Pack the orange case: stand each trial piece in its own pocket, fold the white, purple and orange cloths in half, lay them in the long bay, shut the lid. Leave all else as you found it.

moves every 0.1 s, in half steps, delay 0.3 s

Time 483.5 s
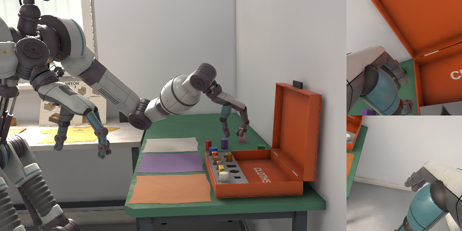C510 R443556477500600500591500459119t521486652i530630654m506630655e318499430 L560582611500600500405500468034t522469653i530415654m506415655e465573681

L529500600502482499500
L529500600502482499500
L528502598500482500500
L528502598500482500500e493482537
L528500598502482499500e496480536
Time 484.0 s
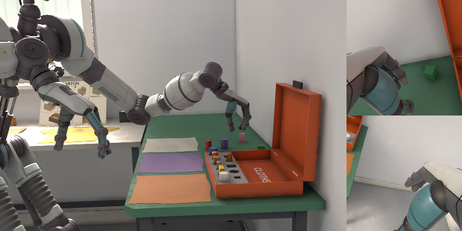C510 R443556477500600500591500459119t521486652i530630654m506630655e318499430 L569582640500600500413500452034t522469653i530415654m506415655e461569694

L529500600502482499500e497480531
L528502598500482500500e495482527
L528502598500482500500
L527514590502484499500
L522524577501486497500
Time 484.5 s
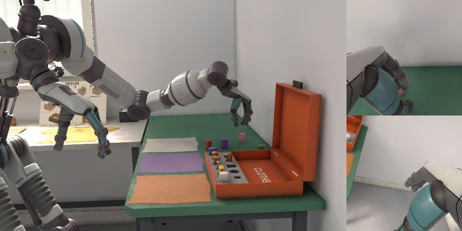C510 R443556477500600500591500459119t521486652i530630654m506630655e318499430 L576582664499600500421499439034t522469653i530415654m506415655e460565701

L514534548501490497500
L506536521
L501524504
hold
L499500498
